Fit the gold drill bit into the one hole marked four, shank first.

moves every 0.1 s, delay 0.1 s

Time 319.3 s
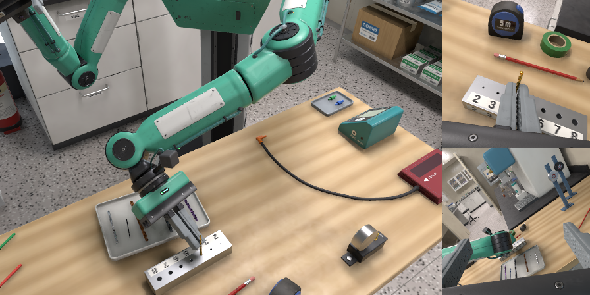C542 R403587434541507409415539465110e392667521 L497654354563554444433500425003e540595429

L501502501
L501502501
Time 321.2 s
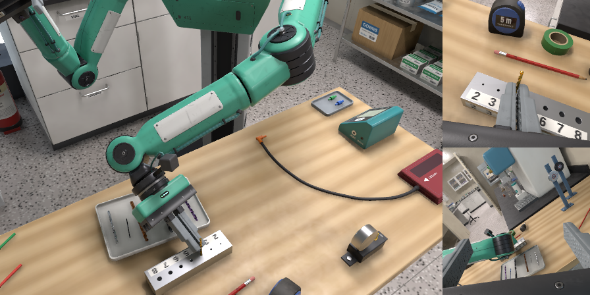C542 R403587434541507409415539465110e392667521 L497656354563554444434500425003e539596430

hold
hold
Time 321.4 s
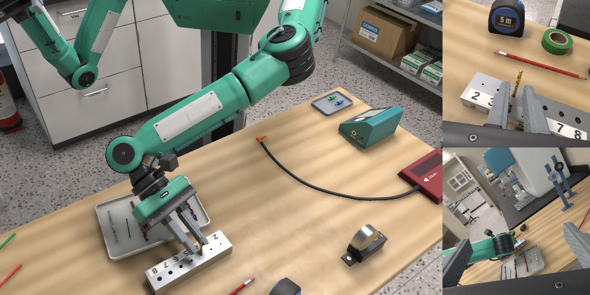C542 R403587434541507409415539465110e392667521 L497656354563554444434500425016e539596430

L501498502500500500540
L497494505500500501540
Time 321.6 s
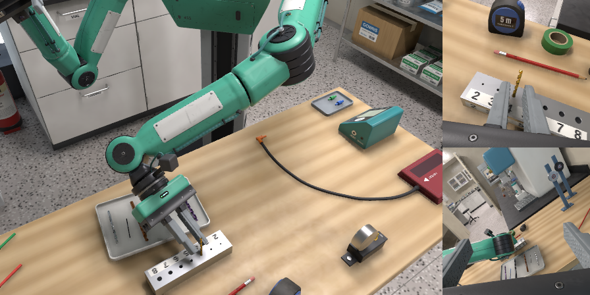C542 R403587434541507409415539465110e392667521 L497656354563554444434500425026e539596430

L492487509500501501540
L487475514500500500540
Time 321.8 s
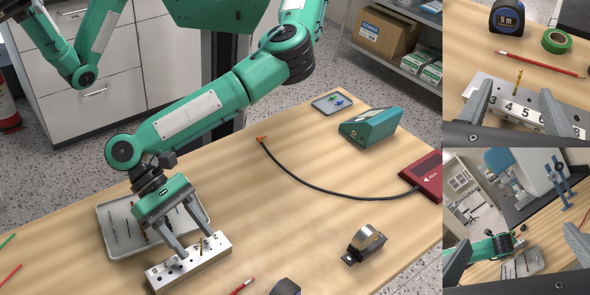C542 R403587434541507409415539465110e392667521 L496655355563554444434500425056e539595430

L483464517500500500540
L482458518500500500529
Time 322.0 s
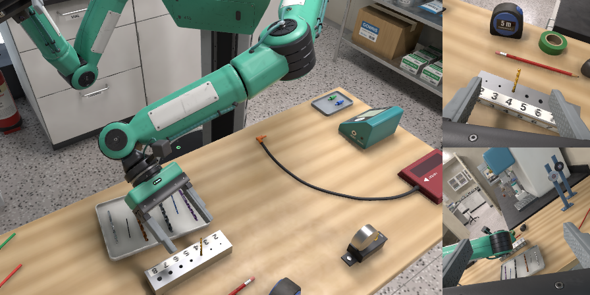C542 R403587434541507409415539465110e392667521 L493649358563554444433500425092e539593430

L485458516e491471501
Re500499500 L491468511e491475502
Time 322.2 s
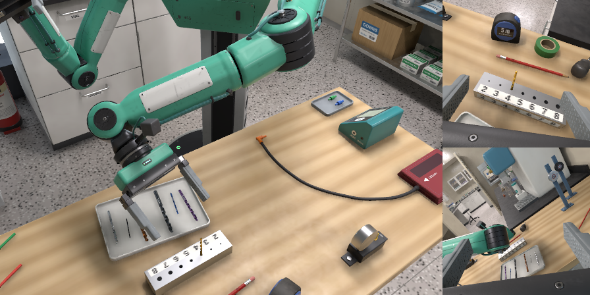C542 R403587434541507409415539465110e392667521 L489640362562554443433500426110e538588429

L495478507
hold
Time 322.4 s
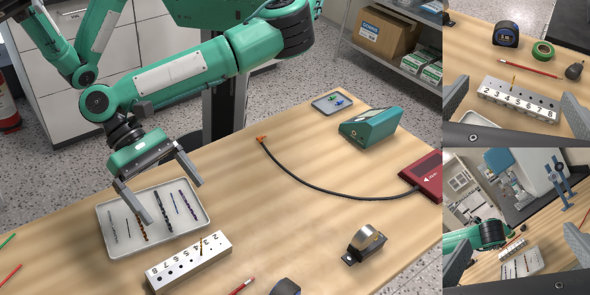C542 R403587434541507409415539465110e392667521 L487634364563554443433500426110e536581430

L500496501
hold
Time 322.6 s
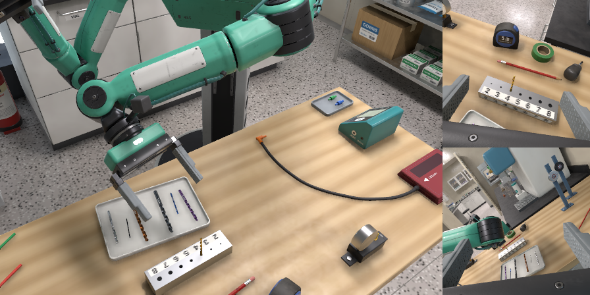C542 R403587434541507409415539465110e392667521 L486633364563554444433500426110e536580430

hold
hold
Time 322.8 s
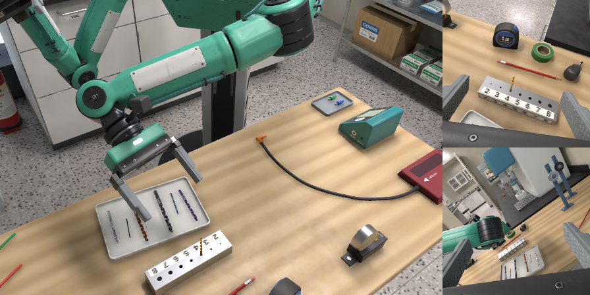C542 R403587434541507409415539465110e392667521 L486632364563554444433500426110e536580430

hold
hold
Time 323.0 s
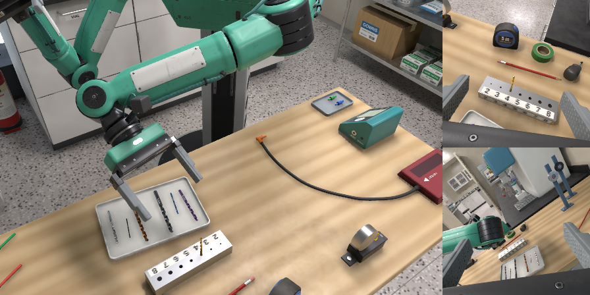C542 R403587434541507409415539465110e392667521 L486632364563554444433500426110e536580430

hold
hold
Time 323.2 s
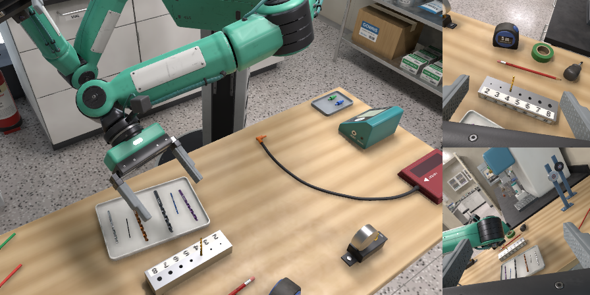C542 R403587434541507409415539465110e392667521 L486632364563554444433500426110e536580430

hold
hold
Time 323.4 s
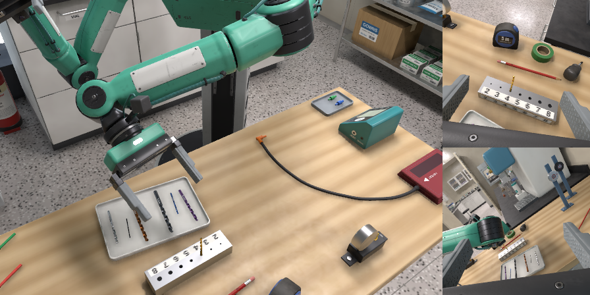C542 R403587434541507409415539465110e392667521 L486632364563554444433500426110e536580430

done
